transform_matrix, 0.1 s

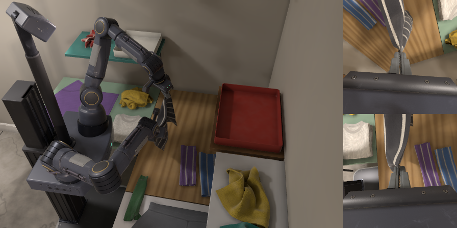R 422 73 1009, 3 55 -84, 100 -5 0, 2. L 444 227 1134, 20 23 -95, -79 62 -2, 3. Base. Camera 681 -927 2154, -13 70 -70, 99 16 -2
right matrix: 0.038 0.999 0.027 0.422 0.835 -0.047 0.549 0.073 0.549 0.002 -0.836 1.009; gripper: 0.002
left matrix: -0.583 -0.786 0.204 0.444 -0.754 0.617 0.226 0.227 -0.304 -0.022 -0.953 1.134; gripper: 0.003
base: 0.000 0.000 0.000

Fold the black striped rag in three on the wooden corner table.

right matrix: 0.047 0.998 0.030 0.420 0.879 -0.056 0.474 0.068 0.475 0.004 -0.880 1.021; gripper: 0.004
left matrix: -0.489 -0.861 0.136 0.441 -0.835 0.508 0.211 0.237 -0.251 -0.011 -0.968 1.126; gripper: 0.004
